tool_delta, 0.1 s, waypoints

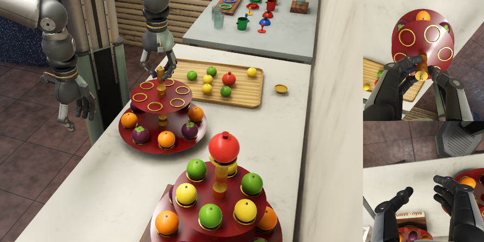R -298 600 744, 0 100 1, 37 -1 93, 44, tips 0 -31 145, 23 29 146, 0 30 146, -23 29 146. L -69 540 902, 0 100 0, -100 0 -8, 20, tips 0 16 144, 23 -11 145, 0 -21 147, -23 -10 145. Base. Camera 1585, 0 63 78, 100 0 0

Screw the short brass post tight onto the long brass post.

R500500500501500500501t500500500i500500500m500500500r500500500 L496500501500499577485t500493498i500501500m500510498r500501500 B500500500
